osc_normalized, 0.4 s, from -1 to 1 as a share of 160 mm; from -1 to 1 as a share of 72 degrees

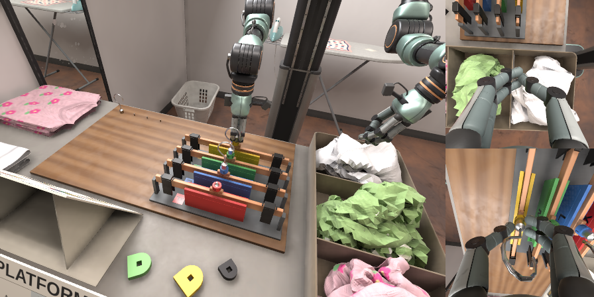R 599 -166 964, 0 0 -100, 98 22 0, 16, tips 0 -17 145, 12 16 146, -12 15 146. L 587 182 1046, 1 -42 -91, -100 0 -1, 0, tips 0 6 144, 12 -3 146, -12 -3 146. Base. Camera 1177 -66 1397, -74 -18 -64, -29 95 6

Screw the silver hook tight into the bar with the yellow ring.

[0.008, -0.006, -0.003, -0.001, 0.002, 0.677, 0.72, 0.000, -0.010, 0.004, 0.000, 0.006, 0.007, 0.000, 0.011, 0.006, 0.000, 0.000, 0.000, 0.000, 0.000, 0.000, 1.00, 0.000, 0.000, 0.000, 0.000, 0.000, 0.000, 0.000, 0.000, 0.000, 0.000, 0.000, 0.000]
